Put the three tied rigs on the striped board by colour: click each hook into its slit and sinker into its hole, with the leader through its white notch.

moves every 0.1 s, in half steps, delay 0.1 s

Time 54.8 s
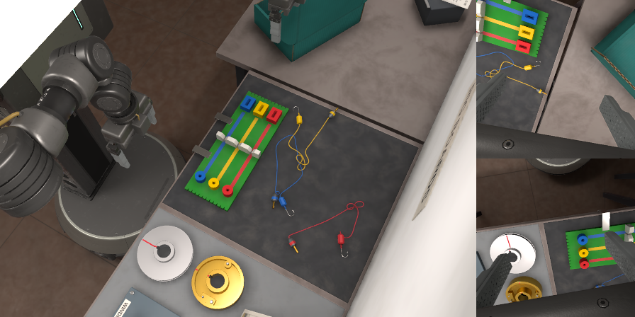C563 R436730378500600500543500590110e416645322 L522716449500600500543500590110e487637499

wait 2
R500498500 L500498500
R500488500e500488500 L500488500e500490500
R500474500e500474500 L500474500e500474500
R500462500e500462500 L498462500e500460500
R498452500e498454500 L498452500e498454500
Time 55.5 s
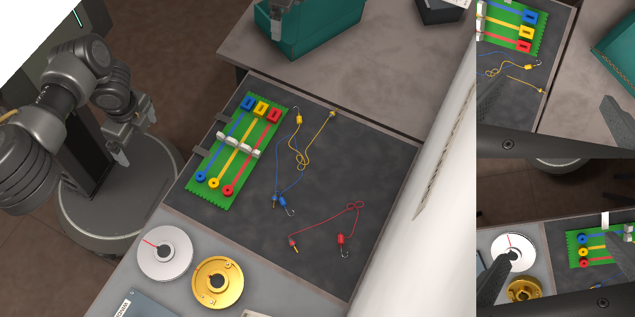C563 R436728378500600500543500590110e416642322 L522715449500600500543500590110e487634499

R498446500e496450499 L498444500e498452499
R500448500e498452500 L500448498e498454499
R500456500e500456500 L500456498e500456500
R500458500e500456500 L500458500e500456500
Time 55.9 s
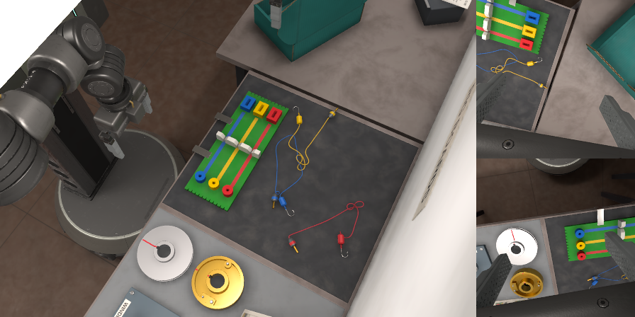C563 R436717378500600500543500590110e416633322 L522703449500600500543500590110e487625499

R500458500e500458500 L500458500e500456500
R500456500e500458500 L500456500e500456500
R498456500e500458500 L500456500e500458500
R498458500e500458500 L500458500e500458500
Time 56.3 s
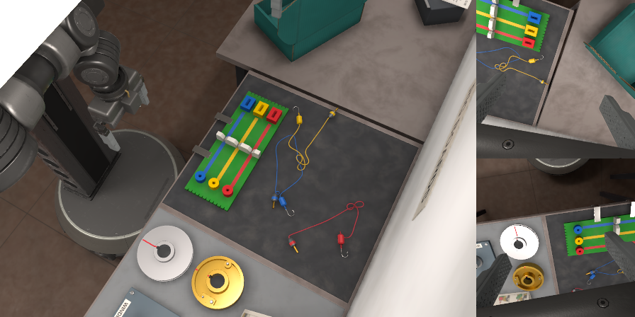C563 R436708378500600500543500590110e416624322 L522694449500600500543500590110e487616499

R500460500e500458500 L500458500e500458500
R500458500e500456500 L500456500e500456500
R500456500e500456500 L500456500e500458500
R500460500e502460500 L500460500e502460501
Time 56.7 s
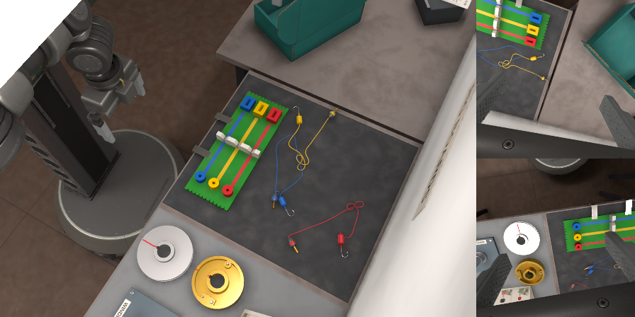C563 R436701378500600500543500590110e416615322 L522687449500600500543500590110e486607499

R500470500e506466499 L498470500e505464503
R500484500e506480501 L500484500e504476501
L500496500
hold
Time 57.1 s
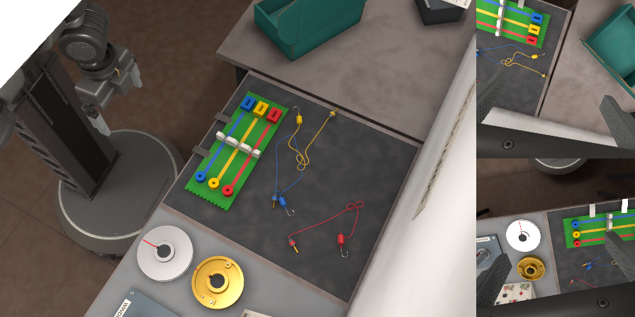C563 R436693378500600500543500590110e417608322 L522679449500600500543500590110e487600499

hold
hold
hold
R498498500 B503500495
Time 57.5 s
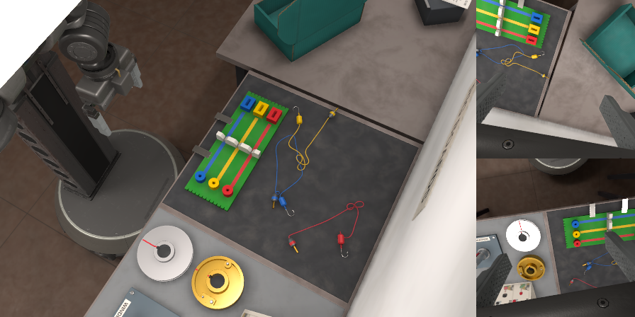C563 R436694378500600500543500590110e417608322 L522680449500600500543500590110e487600499

B510500483
B519499467
R504502493 L506502490 B528499452
R505504486 B534498443
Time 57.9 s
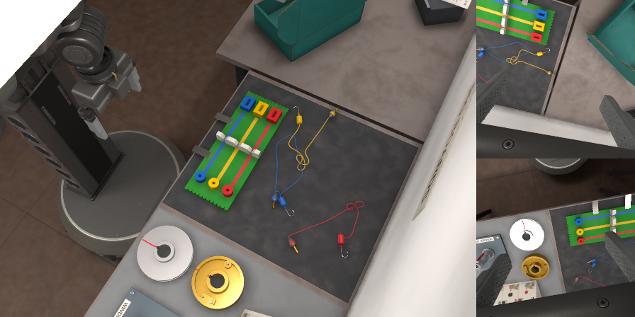C563 R436693376500600500546500589110e414608318 L524679443500600499546500589110e494600491

B538498435
L499500494 B540497432
B540498433
B536498440
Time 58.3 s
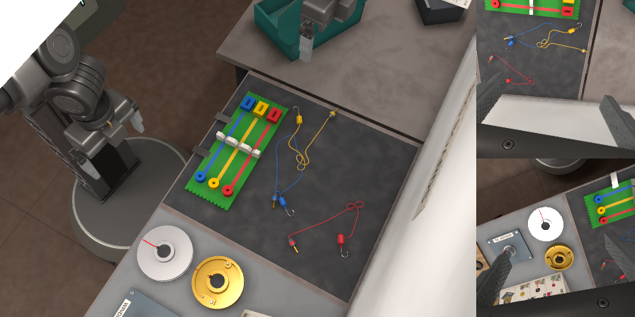C563 R436694351500600500564500577110e403608302 L536680399500600500564500577110e514600457

B530498449
B522499461
L498498507 B513499479
R498496509
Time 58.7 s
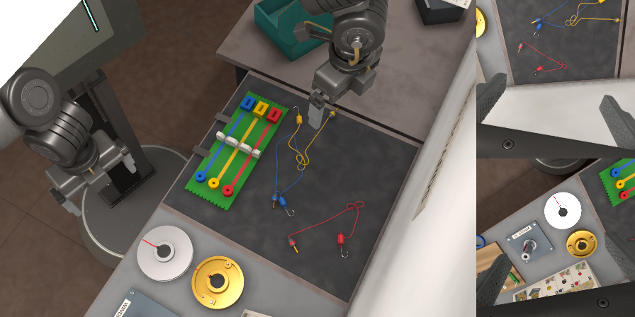C563 R433694335500600500575500567110e392608291 L539680367500600500575500567110e526600426

L499496515
R500496510 L499496513
hold
hold
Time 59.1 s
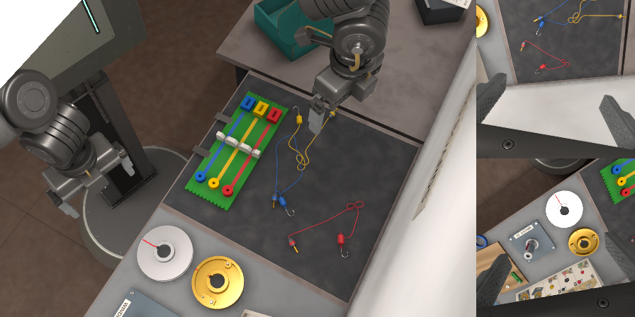C563 R432693334500600500576500565110e391608290 L539679364500600500576500565110e527600424

hold
hold
hold
hold
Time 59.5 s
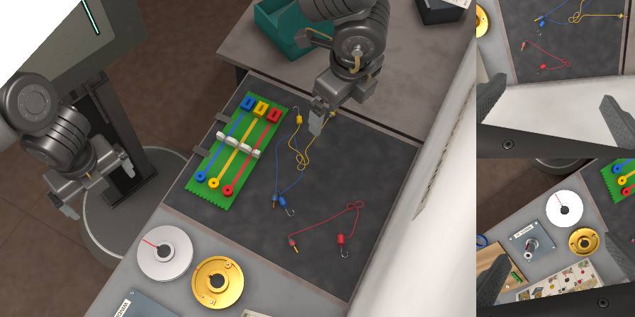C563 R432694333500600500576500565110e391608290 L539680363500600500576500565110e527600424

hold
hold
L497516497500502500500
L491534498498510499500
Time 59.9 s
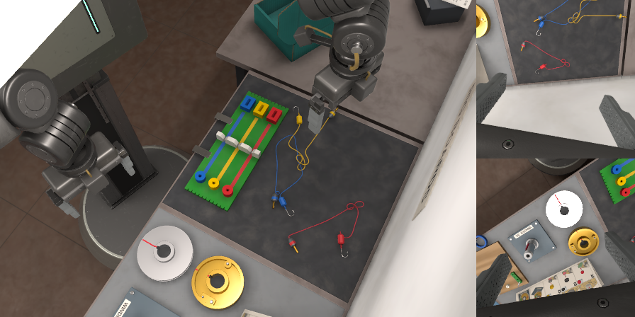C563 R432693334500600500576500565110e391608290 L539679364500600500576500565110e527600424

L486558501493534496500
L484576500488560493500
L484586500485582489500
L483584496484596485500e536554530
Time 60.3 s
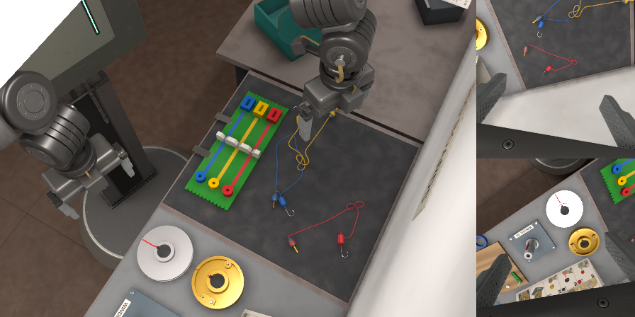C563 R432693333500600500576500565110e391608290 L536690363502600496588500547110e531605426

L483580496483602480500e532552529
L482578494484604475494
L483578496487602470500e528560520
L483578496488600466482e527566516
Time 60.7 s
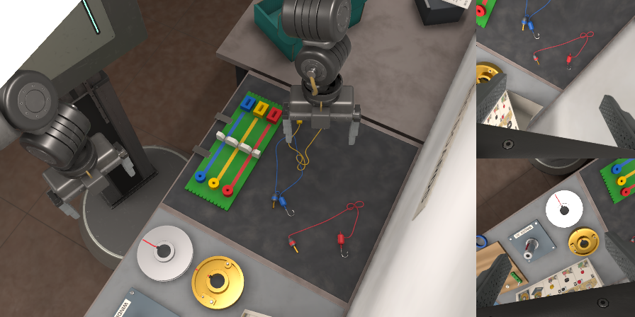C563 R432693333500600500576500565110e391608290 L533707362507598481597488479110e538615432

L483578496489600464500e527578518
L483578496490600459486e526584521
L485580497493598454500e520578516
L485578496494596450487e513568513
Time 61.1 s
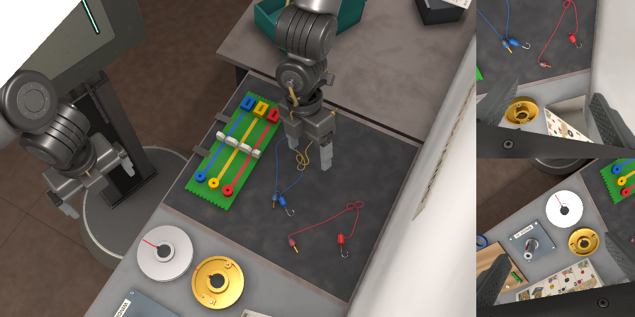C563 R432693333500600500576500565110e391608290 L529723362513593466554465424078e543631435

L483578496495594448500e513584518
L481576496496592443486e511596526
L483572498496584443500e507588527
L485572499498580443492
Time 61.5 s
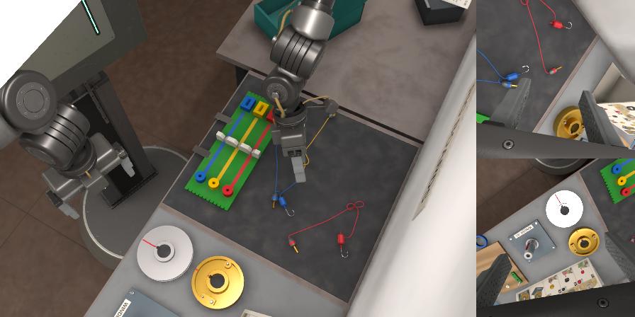C563 R432693333500600500576500565110e391608290 L526739361518586452482455413052e546647438

L487570499500574442500
L487564497500570442500
L485570497500566442500
L481580496499558447500e480606528
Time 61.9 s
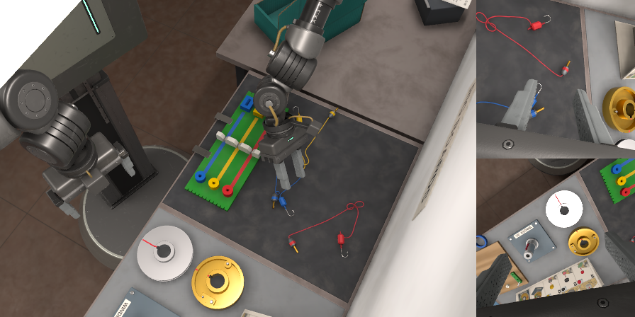C563 R432693333500600500576500565110e391608290 L523754360523578441426474438044e546664442

L481580498500544459500e473608525
L488564501501524477500
L491540498
L495520497498502499500
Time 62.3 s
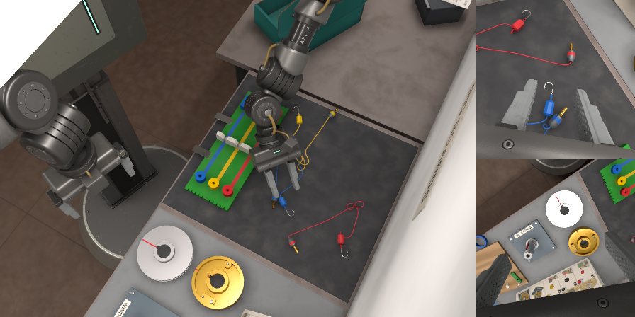C563 R432693333500600500576500565110e391608290 L520768361525572435407499463044e542682446

L497506497
hold
hold
L498504507500500500495
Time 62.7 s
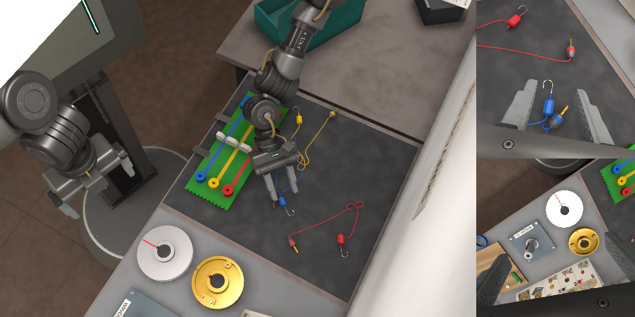C563 R432693333500600500576500565110e391608290 L519771360525571434406500465044e541684446

L494512516500500500479
L489524530e490526527
L485532539500502498495e485538539
L485538541e484538535
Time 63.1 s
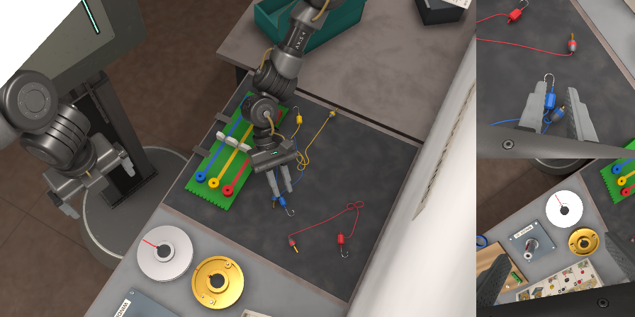C563 R432693333500600500576500565110e391608290 L518774363524571434406500465023e540687448

L489536531e485530522
L494534516
L497534505
L500532498
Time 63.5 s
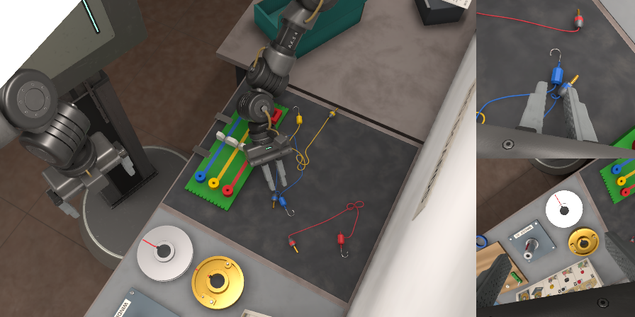C563 R432693334500600500576500565110e391608290 L516781370524571434406500466021e537693453

L501526494
L505514486
L507506480
L510504475
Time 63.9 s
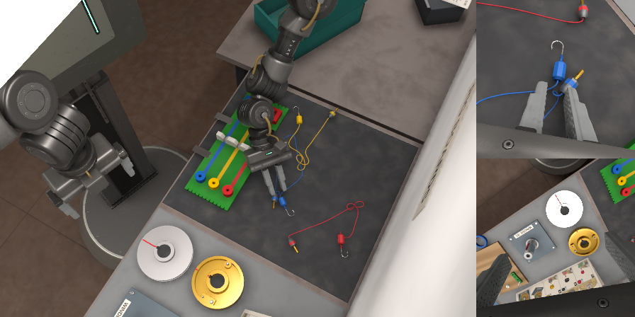C563 R432693333500600500576500565110e391608290 L516786368525570433406500466021e535697451

L511504470
L512502472
L510502475
L507502480
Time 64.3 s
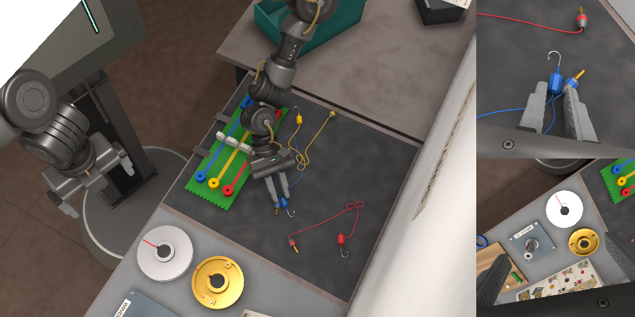C563 R432693333500600500576500565110e391608290 L518786363525570433406500466021e535696448

L505502486
hold
hold
hold
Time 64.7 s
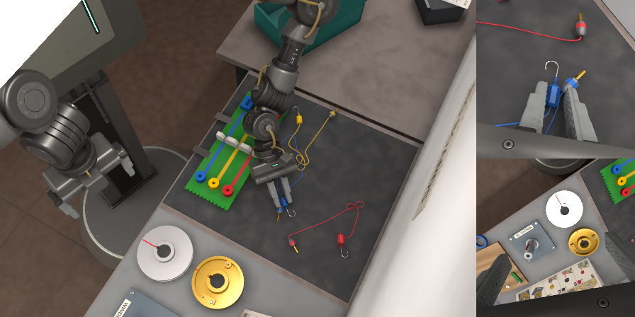C563 R432693333500600500576500565110e391608290 L519786360524570433406500466021e535696446

L502502500500500500479
hold
L500502500
hold
hold
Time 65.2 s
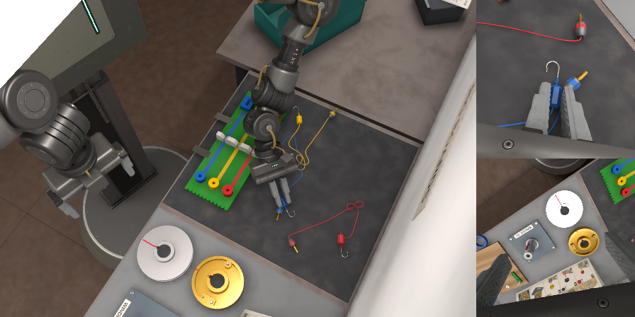C563 R432693333500600500576500565110e391608290 L519786360524570433406500466014e535696446

hold
hold
hold
hold
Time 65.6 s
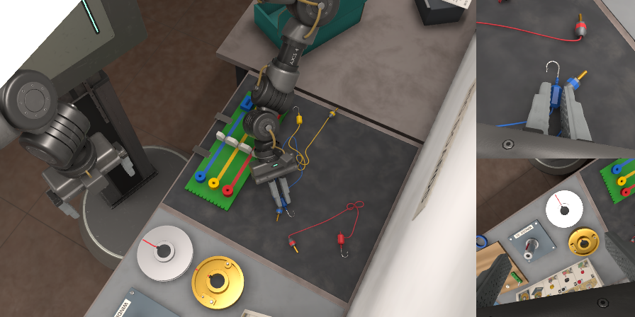C563 R432693333500600500576500565110e391608290 L519786360524570433406500466013e535696446

hold
hold
hold
hold
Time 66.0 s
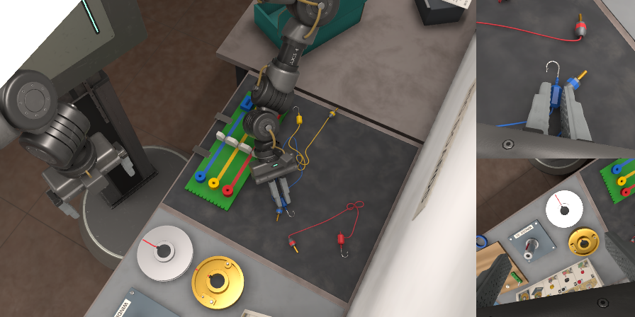C563 R432693333500600500576500565110e391608290 L519786360524570433406500466013e535696446

hold
L500488502
L499468506502500501500
L497438513504498507500e527448518
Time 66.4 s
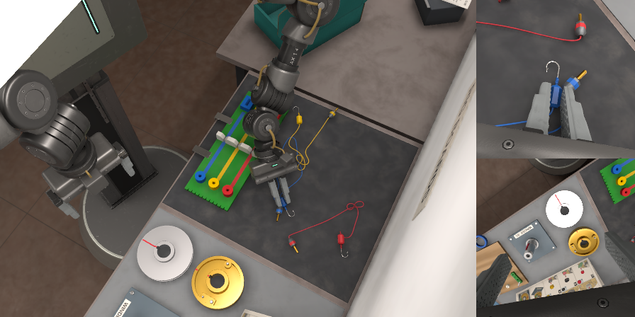C563 R432693333500600500576500565110e391608290 L519786361524570433406500466013e535696446

L493414520510498516500e536420520
L488410536520496532500e541390515
L484418551530492548500e538380511
L481440573540488554500e528390506
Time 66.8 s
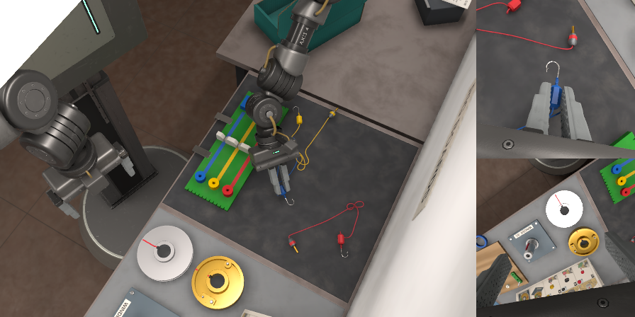C563 R432693333500600500576500565110e391608290 L517771365517577438407492464013e542682450

L479458590547484557500
L475476601552482553500
L471486608554482553500
L469494608557482550500
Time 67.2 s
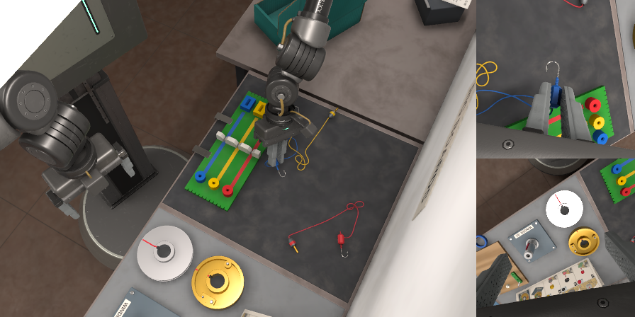C563 R432693333500600500576500565110e391608290 L513762381490593464418471450013e546664453

L470496606558482545500
L468494607562482543500e502486481
L466494607563482540500e502494473
L466496607566484535500
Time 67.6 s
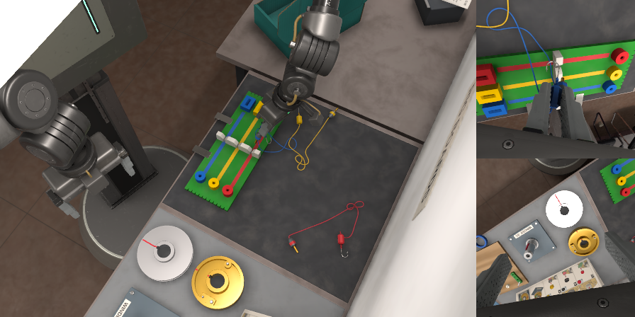C563 R432693333500600500576500565110e391608290 L507760402463593498436472429013e546660452

L468500605565486530500
L469512602555490524500
L471528593539494517500
L478540571523498509500e492550508
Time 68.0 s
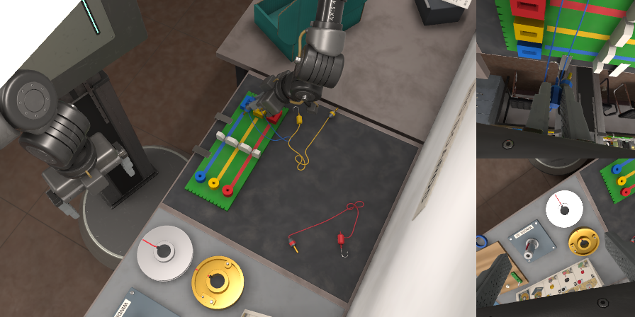C563 R432693333500600500576500565110e391608290 L501761423443577530447494415013e546663446

L488544542e490550519
L495536520
L498524509
L498512500
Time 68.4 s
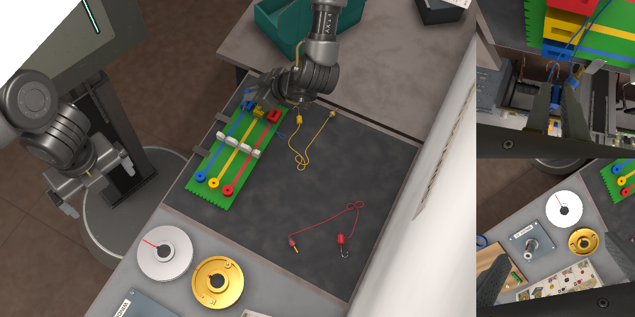C563 R432693333500600500576500565110e391608290 L498768434440571537448500414013e544672448

hold
hold
hold
hold
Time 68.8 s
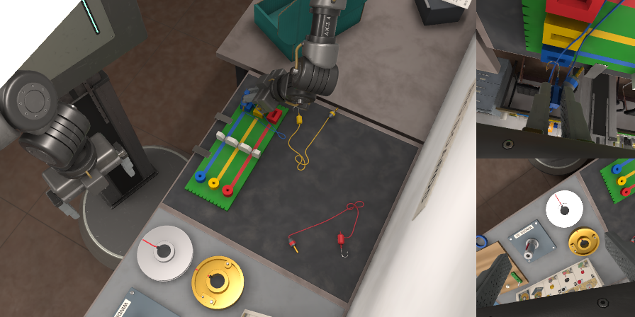C563 R432693333500600500576500565110e391608290 L498771434440571536448500414013e544673448

hold
hold
hold
L500506500
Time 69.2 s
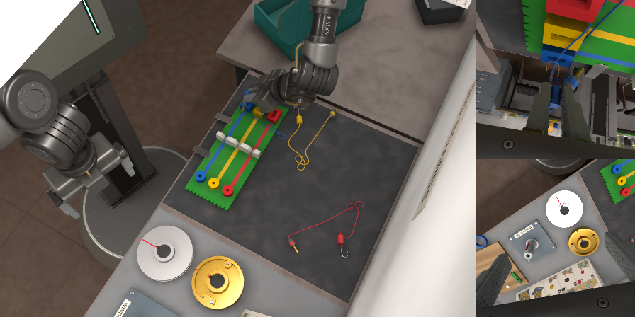C563 R432693333500600500576500565110e391608290 L498771434440571536448500414013e544673448

L500512500500498502500
L500514500
L500514500
L500510500498500499500
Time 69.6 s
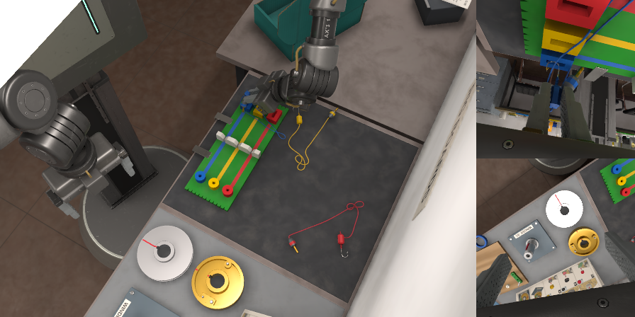C563 R432693333500600500576500565110e391608290 L498772434439571536449500414013e544674448

hold
hold
hold
L501504498
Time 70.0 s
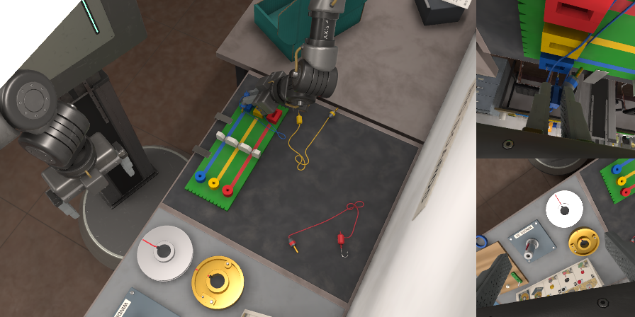C563 R432693333500600500576500565110e391608290 L497774435439571536449500414013e544675448

L501508498
L501516498
L502520500
L502520501
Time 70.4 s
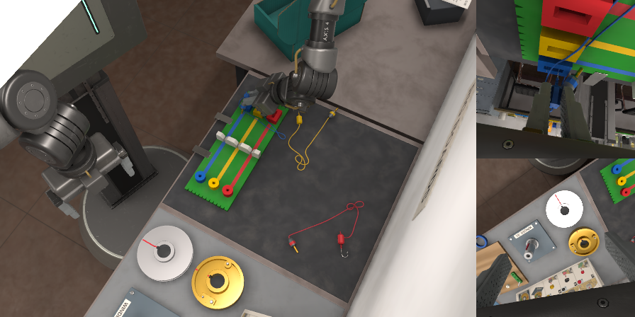C563 R432693333500600500576500565110e391608290 L497775434439571536449500414013e543676447

L505518503
L505520503
hold
hold
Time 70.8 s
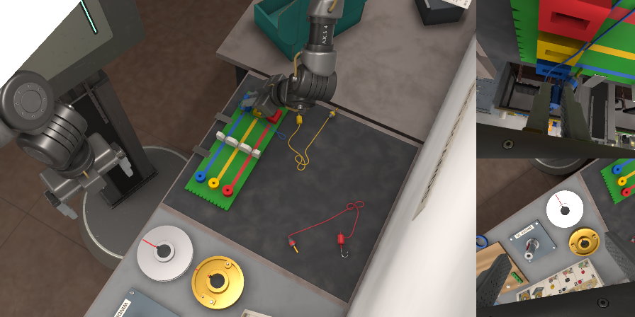C563 R431693333500600500576500565110e391608290 L497776434439570536449500414013e543677446

hold
hold
hold
hold
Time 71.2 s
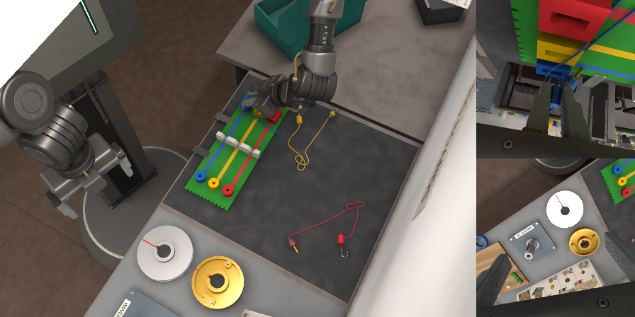C563 R431693333500600500576500565110e392608290 L497776434438570536449500414013e543677446

hold
hold
hold
hold
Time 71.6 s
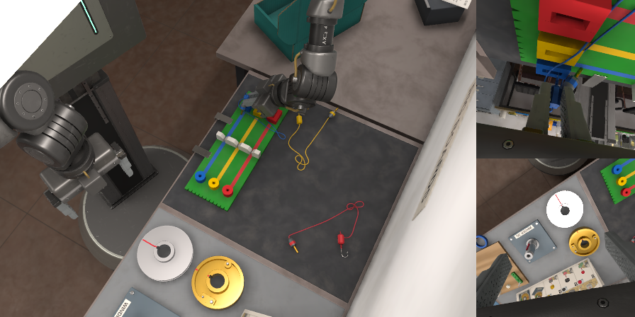C563 R431693333500600500576500565110e391608290 L497776434438570536449500414013e543677446

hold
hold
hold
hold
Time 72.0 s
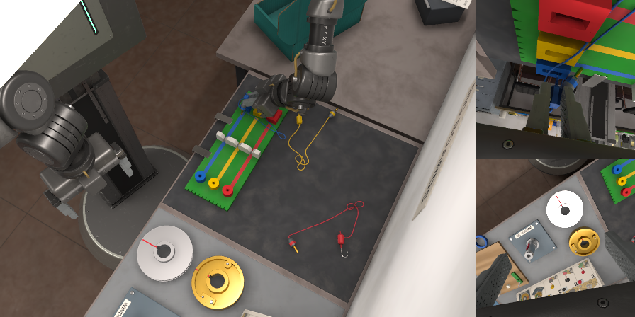C563 R431693333500600500576500565110e391608290 L497776434438570536449500414013e543677446

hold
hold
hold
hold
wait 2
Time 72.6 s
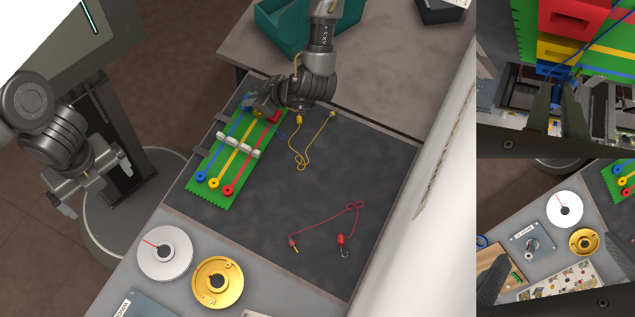C563 R431693333500600500576500565110e391608290 L497776434438570536449500414013e543677446

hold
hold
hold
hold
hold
